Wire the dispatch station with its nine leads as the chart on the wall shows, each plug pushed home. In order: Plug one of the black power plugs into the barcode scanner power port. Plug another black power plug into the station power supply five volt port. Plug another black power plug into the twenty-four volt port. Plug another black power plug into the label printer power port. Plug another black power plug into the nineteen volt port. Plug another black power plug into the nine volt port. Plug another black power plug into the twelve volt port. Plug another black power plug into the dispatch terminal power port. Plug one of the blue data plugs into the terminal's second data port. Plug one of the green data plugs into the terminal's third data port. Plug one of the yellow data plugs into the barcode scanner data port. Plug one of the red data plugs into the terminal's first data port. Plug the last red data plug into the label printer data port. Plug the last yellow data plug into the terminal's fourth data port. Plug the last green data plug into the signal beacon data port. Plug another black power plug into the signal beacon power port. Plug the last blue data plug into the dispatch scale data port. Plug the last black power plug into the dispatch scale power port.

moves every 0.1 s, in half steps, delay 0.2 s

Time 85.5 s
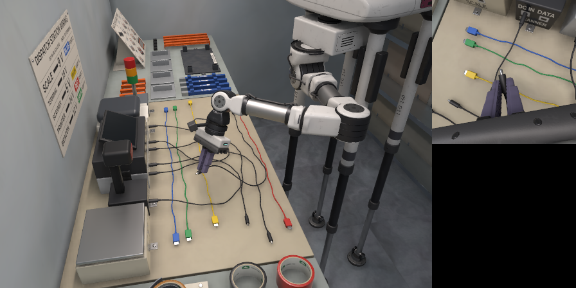C535 R482679468467590471436501576010e587626450

R417528573500538500500e415520503
R420530572500538502500e418520510
R427534567501536502500e427522512
R432532562502532500500e436520512
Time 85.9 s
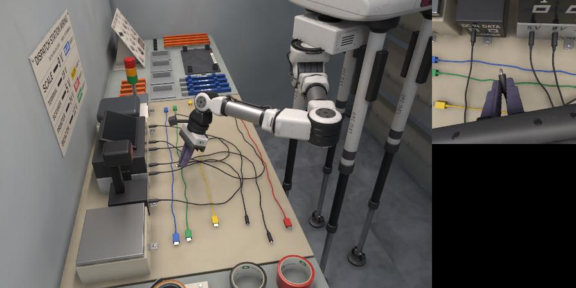C535 R464684483460590481459501591010e569629450

R443534552500528500500e437520516
R451532544500524502500e449522515
R471518526
R489504510
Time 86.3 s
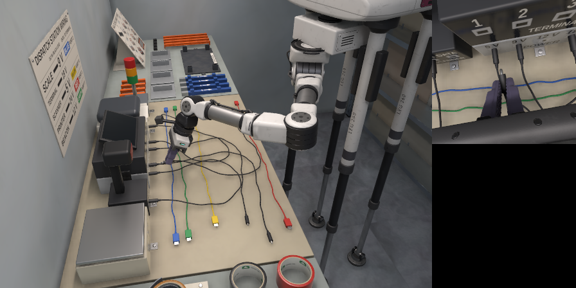C535 R452690494457590490479501598010e555633452

R500500500500500500500
R500500498
hold
R499500504
